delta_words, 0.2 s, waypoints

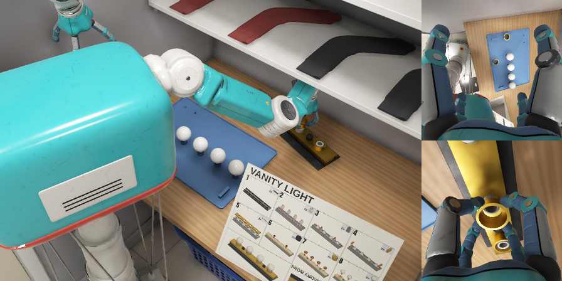R 343 1081 1096, 1 100 7, 90 2 -43, 34, tips 0 -22 123, 24 0 123, 0 26 123, -24 0 123. L -311 647 942, 0 93 37, 4 -37 93, 126, tips 0 73 123, 73 0 123, 0 -73 123, -73 0 123. Base. Camera 1157, 1 73 68, 100 -2 0

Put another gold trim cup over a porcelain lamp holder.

R left 1 down 2 near 1 tipaway 0 close 15t500512495i484501494m500484493r516501493 L right 0 tipaway 0 B500500500
